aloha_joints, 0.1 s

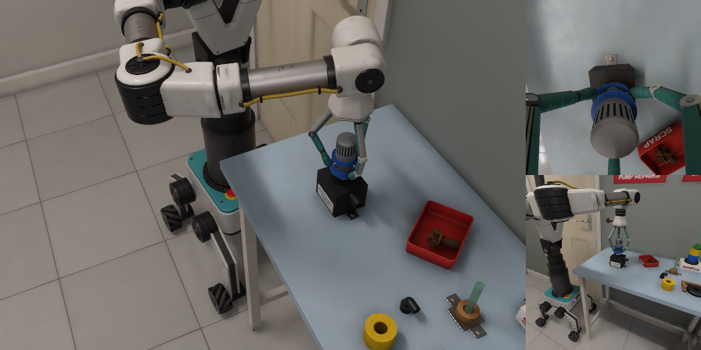R joints 102 24 -87 88 -86 95 -165, 546 6 114, 0 0 -100, 65 76 0, 52, tips 0 -31 199, 28 17 199, -28 17 199. Torso joints 256. Camera 1184 -535 976, -60 32 -74, 50 86 -3
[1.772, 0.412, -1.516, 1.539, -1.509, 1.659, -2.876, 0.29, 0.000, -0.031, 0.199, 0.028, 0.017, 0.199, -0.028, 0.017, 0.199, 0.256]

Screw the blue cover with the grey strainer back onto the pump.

[1.745, 0.418, -1.530, 1.550, -1.533, 1.631, -2.873, 0.21, 0.000, -0.014, 0.195, 0.003, 0.003, 0.192, -0.002, 0.003, 0.191, 0.256]
